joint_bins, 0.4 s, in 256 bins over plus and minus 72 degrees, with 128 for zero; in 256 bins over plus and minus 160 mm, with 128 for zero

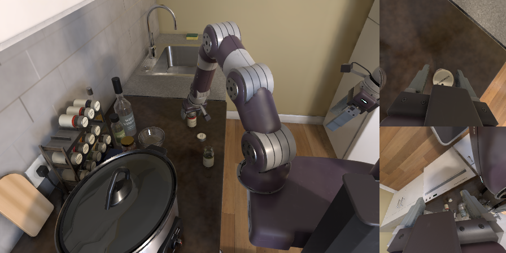R joints -14 -12 7 141 39 38 98, 275 -45 259, 9 42 -90, -91 40 9, 94. L joints 31 43 13 100 -1 -5 1, 501 450 65, 42 25 -87, 50 -86 0, 66. Torso joints 804. Camera -381 305 738, 76 13 -64, 15 -99 -3

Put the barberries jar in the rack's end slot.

128 128 128 128 128 128 128 255 128 128 128 128 130 128 126 86 128
